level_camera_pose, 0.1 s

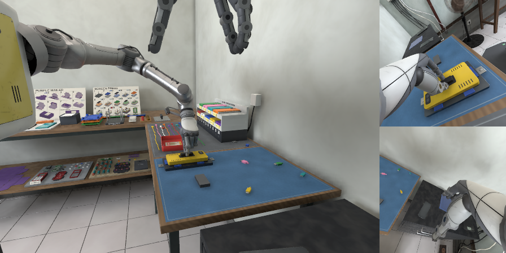R 10 -44 313, 0 100 0, 100 0 4, 104, tips 9 -10 133, 25 112 135, 7 113 135, -11 113 131. L -19 316 775, -6 100 -6, -27 4 96, 0, tips 17 -44 134, 17 -69 135, 7 -48 68, -11 -46 60. Base. Camera 364, 0 25 97, 100 2 0
R502489328500600500600500504104t500500500i500500500m500500500r500500500 L495579444494600494473504596000t500500500i500500500m500500500r500500500 B500500500

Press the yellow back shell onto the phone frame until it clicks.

L495580444494600494473504596000t505466483i506537482
